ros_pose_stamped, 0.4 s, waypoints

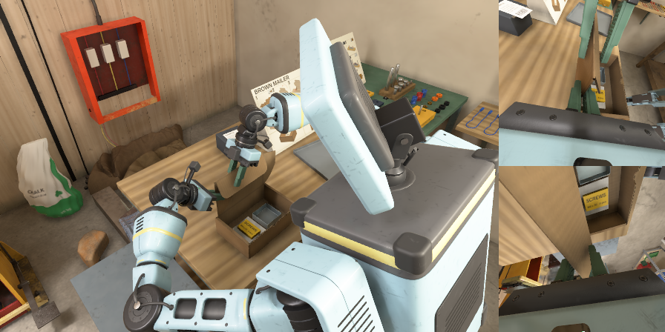R 512 16 1046, -3 44 -90, -100 2 4, 26. L 520 68 1009, -4 -82 -57, -100 3 3, 6. Base. Camera -104 518 1760, 57 -52 -64, -69 -73 -1
right_pose: {position: {x: 0.5123, y: 0.0164, z: 1.0465}, orientation: {x: -0.678, y: 0.700, z: 0.170, w: 0.146}}
right_gripper: {position: 0.0265}
left_pose: {position: {x: 0.5197, y: 0.0685, z: 1.0090}, orientation: {x: 0.620, y: -0.632, z: 0.314, w: 0.342}}
left_gripper: {position: 0.0056}
base: {forward: 0.0000, left: 0.0000, turn_left: 0.000}

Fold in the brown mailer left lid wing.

right_pose: {position: {x: 0.5058, y: -0.0050, z: 1.0765}, orientation: {x: -0.676, y: 0.702, z: 0.168, w: 0.150}}
right_gripper: {position: 0.0698}
left_pose: {position: {x: 0.5196, y: 0.0683, z: 1.0081}, orientation: {x: 0.622, y: -0.631, z: 0.313, w: 0.342}}
left_gripper: {position: 0.0000}
base: {forward: 0.0001, left: 0.0001, turn_left: 0.001}
